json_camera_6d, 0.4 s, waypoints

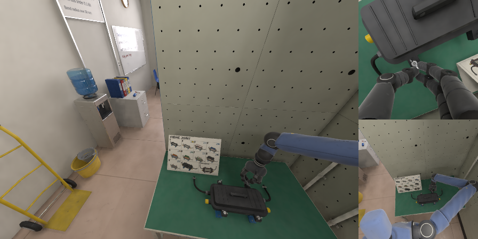R 459 409 802, -5 84 55, -81 -36 46, 0, tips 0 -9 176, 15 7 178, -15 4 177. Base. Camera 932, -1 -82 -57
{"arm": {"position": [0.459, 0.409, 0.802], "rotation": [-0.583, 0.418, -0.697, -0.811, -0.357, 0.464], "gripper": 0.000, "thumb": [0.000, -0.009, 0.176], "index": [0.015, 0.007, 0.178], "middle": [-0.015, 0.004, 0.177]}, "base": [0.000, 0.000, 0.000]}

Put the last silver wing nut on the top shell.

{"arm": {"position": [0.459, 0.409, 0.802], "rotation": [-0.583, 0.418, -0.697, -0.811, -0.357, 0.464], "gripper": 0.008, "thumb": [0.000, -0.018, 0.176], "index": [0.015, 0.017, 0.178], "middle": [-0.015, 0.015, 0.177]}, "base": [0.000, 0.000, 0.000]}
